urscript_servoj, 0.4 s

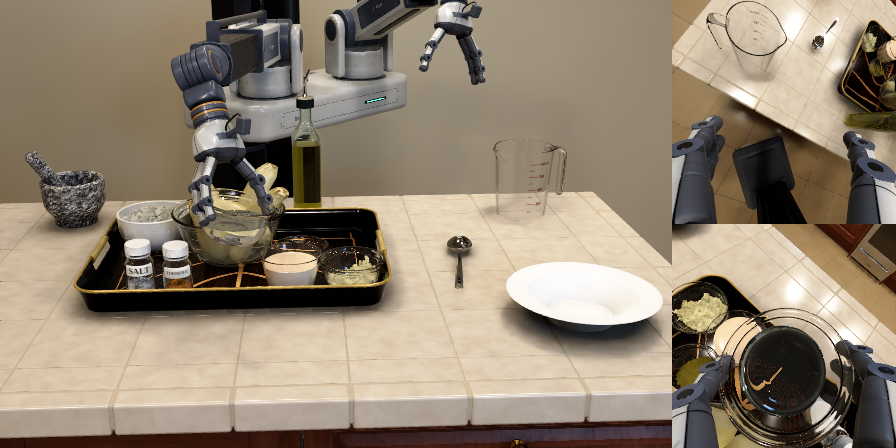R joints 52 94 261 20 -67 31, 602 -741 151, 53 -15 -84, 2 -98 19, 112, tips 0 -65 146, 12 65 147, -12 61 147. L joints -17 114 23 15 -93 94, 502 -34 271, 25 -35 -90, -32 -91 26, 126, tips 0 75 145, 12 -74 147, -12 -74 147. Torso joints 715. Camera 1576 -1547 576, -65 68 -34, 73 68 -1
servoj([0.9006, 1.6327, 0.261, 0.3555, -1.1653, 0.5365]) # right
rq_move(29) # right
set_thumb([0.000, -0.065, 0.146]) # right
set_index([0.012, 0.065, 0.147]) # right
set_middle([-0.012, 0.061, 0.147]) # right
servoj([-0.2926, 1.9826, 0.023, 0.2666, -1.6145, 1.6339]) # left
rq_move(0) # left
set_thumb([0.000, 0.075, 0.145]) # left
set_index([0.012, -0.074, 0.147]) # left
set_middle([-0.012, -0.074, 0.147]) # left
set_torso([0.715])

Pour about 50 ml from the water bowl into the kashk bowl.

servoj([0.8290, 1.6437, 0.264, 0.2495, -1.1657, 0.4135]) # right
rq_move(60) # right
set_thumb([0.000, -0.046, 0.149]) # right
set_index([0.012, 0.046, 0.151]) # right
set_middle([-0.012, 0.045, 0.150]) # right
